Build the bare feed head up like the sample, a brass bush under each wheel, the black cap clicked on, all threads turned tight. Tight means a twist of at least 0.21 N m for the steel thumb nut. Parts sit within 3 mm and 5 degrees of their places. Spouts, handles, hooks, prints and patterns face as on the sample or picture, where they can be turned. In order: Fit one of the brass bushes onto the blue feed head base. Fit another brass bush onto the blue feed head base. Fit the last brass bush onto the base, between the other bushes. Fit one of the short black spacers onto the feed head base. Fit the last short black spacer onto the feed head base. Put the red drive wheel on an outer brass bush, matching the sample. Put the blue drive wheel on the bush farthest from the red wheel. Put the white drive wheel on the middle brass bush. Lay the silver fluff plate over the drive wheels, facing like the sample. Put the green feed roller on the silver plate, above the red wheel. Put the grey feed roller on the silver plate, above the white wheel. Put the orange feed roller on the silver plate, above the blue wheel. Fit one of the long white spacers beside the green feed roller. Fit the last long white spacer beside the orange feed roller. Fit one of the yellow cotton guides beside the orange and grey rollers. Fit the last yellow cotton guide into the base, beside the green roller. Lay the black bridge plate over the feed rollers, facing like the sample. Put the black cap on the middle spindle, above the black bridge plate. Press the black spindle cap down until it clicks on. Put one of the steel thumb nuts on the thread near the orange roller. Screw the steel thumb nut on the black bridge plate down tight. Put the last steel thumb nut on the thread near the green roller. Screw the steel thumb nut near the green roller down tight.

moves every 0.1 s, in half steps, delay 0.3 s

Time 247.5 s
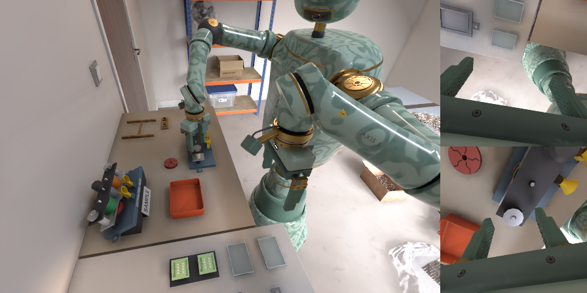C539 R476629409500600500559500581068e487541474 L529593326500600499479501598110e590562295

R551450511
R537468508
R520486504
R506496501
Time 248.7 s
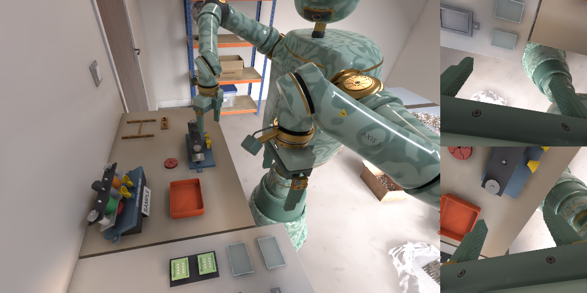C539 R488610411500600500559500581081e492528478 L529593326500600499479501598110e590562295

hold
hold
hold
hold
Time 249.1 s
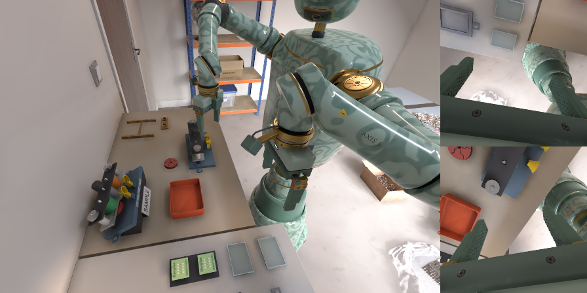C539 R488610411500600500559500581081e492528478 L529593326500600499479501598110e590562295

done
